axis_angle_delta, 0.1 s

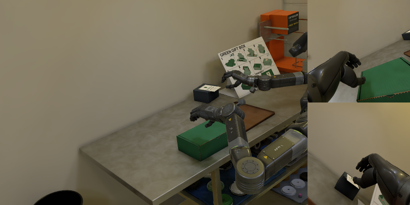R 641 -345 136, 85 -3 -53, 53 6 85, 25, tips 15 27 125, 21 67 125, 4 67 125, -13 67 122, -27 69 109. L 528 189 172, 53 -26 -81, -81 13 -57, 41, tips 15 -19 124, 21 -75 126, 4 -74 125, -12 -75 122, -28 -77 109. Base. Camera -188 1510 914, 55 -75 -38, -83 -53 -14

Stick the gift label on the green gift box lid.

right position: 1.7 -3.4 -0.5; rotation: 0.04 -0.70 -0.71 7.0; gripper: 2.5; thumb: 0.0 0.0 0.0; ring: 0.0 0.0 0.0; little: 0.0 0.0 0.0
left position: 0.0 0.0 0.0; rotation: -0.72 -0.68 0.15 0.1; gripper: 4.0; thumb: 0.0 -0.1 -0.1; index: 0.0 0.0 0.0; middle: 0.0 0.0 0.0; ring: 0.0 0.0 0.0; little: 0.0 0.0 0.0
base: 0.0 0.0 0.0
